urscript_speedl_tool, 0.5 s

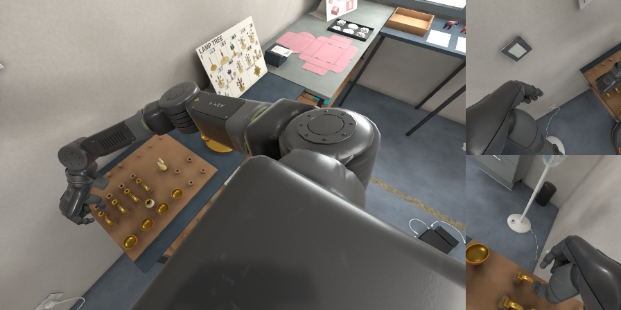R -424 601 167, 7 100 -6, -60 0 -80, 13, tips 15 27 124, 15 66 125, 6 43 75, -10 40 66, -22 39 60. L -508 160 -8, 21 97 -15, 79 -26 -56, 96, tips 15 12 123, 21 -106 124, 4 -106 125, -13 -107 122, -28 -104 102. Base. Head -55 57. Camera 701, 0 84 54, 100 0 0

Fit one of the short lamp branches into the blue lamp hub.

speedl(in_tool([0.003, 0.004, 0.021, 0.01, -0.01, -0.01]), a=5) # right
rq_move(220) # right
set_thumb([0.000, 0.000, 0.000]) # right
set_index([0.000, 0.000, 0.000]) # right
set_middle([0.000, 0.000, 0.000]) # right
set_ring([0.000, 0.000, 0.000]) # right
set_little([0.000, 0.000, 0.000]) # right
speedl(in_tool([0.001, 0.000, 0.000, 0.00, 0.00, 0.00]), a=5) # left
rq_move(0) # left
set_thumb([0.000, 0.000, 0.000]) # left
set_index([0.000, 0.000, 0.000]) # left
set_middle([0.000, 0.000, 0.000]) # left
set_ring([0.000, 0.000, 0.000]) # left
set_little([0.000, 0.000, 0.000]) # left
set_base([0.000, 0.000, 0.000])
set_head([0.00, 0.00])
